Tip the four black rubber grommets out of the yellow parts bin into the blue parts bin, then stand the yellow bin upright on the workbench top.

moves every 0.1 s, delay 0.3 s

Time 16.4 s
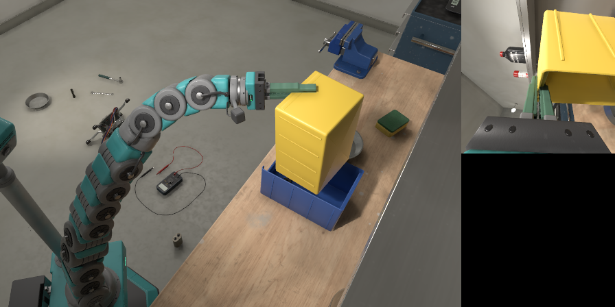C551 R547634398600494493507599510003e433677385

R469504454514510506500
R468508456514511507500
R466511457514512507500
R467516459514513507500
R469521462515514507500
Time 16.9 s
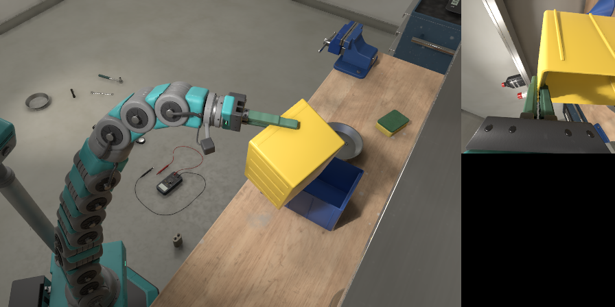C551 R532636373597511480497592539003e422672376

R471525464516515507500
R472526465517516506500
R473528466517517505500
R475529467518517505500
R476531469519517505500
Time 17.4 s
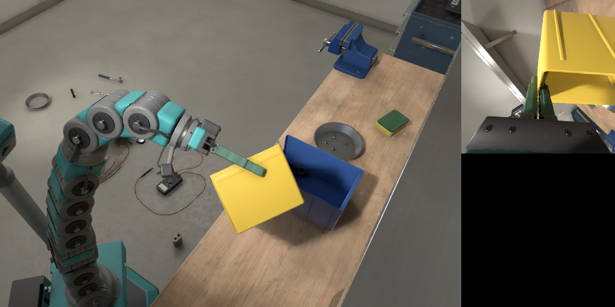C551 R514649351585536462499574567003e414669371

R479533472519517504500
R480534473519517503500
R482536474520515503500
R483536475521514502500
R484537478522513501500e493501466
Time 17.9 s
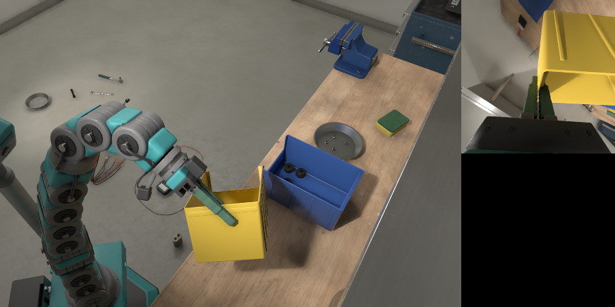C551 R503665336570555454515551584003e410668364

R486540480522512500500e490503460
R486542481521511499500e486506459
R485542482519511498500e482509460
R487539487516509498500e482510465
R489534492512506498500e483510473
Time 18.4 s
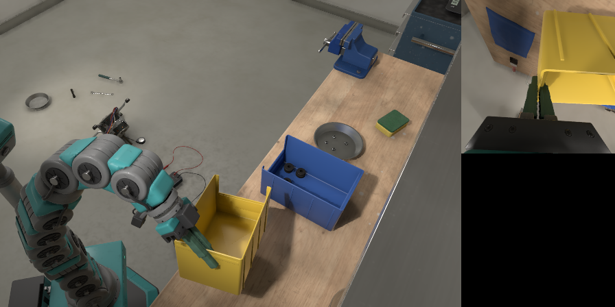C551 R495688323557573462538517591003e403670345

R494524496507503498500e488508482
R497515500e495505490
R499510501502500500500e499503494
R500507501e499502496
Re499500497
